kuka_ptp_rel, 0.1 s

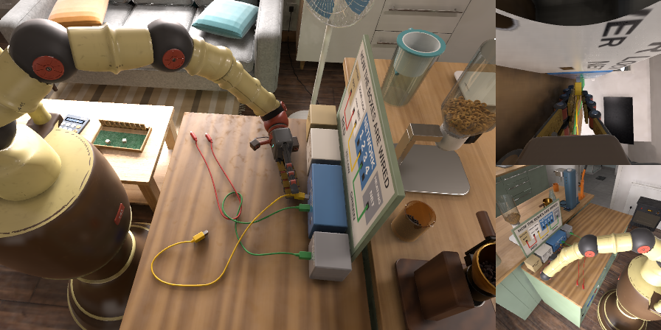R joints -29 59 33 52 -75 95 56, 709 68 38, 24 -97 -8, 1 -8 100, 13. Torso joints 234. Base. Camera 635 -382 768, -6 58 -81, 100 9 -1

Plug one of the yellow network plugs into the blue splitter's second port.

PTP_REL {A1 -0.01, A2 0.05, A3 -0.05, A4 -0.04, A5 -0.01, A6 0.02, A7 -0.02}
GRIP(0.0)
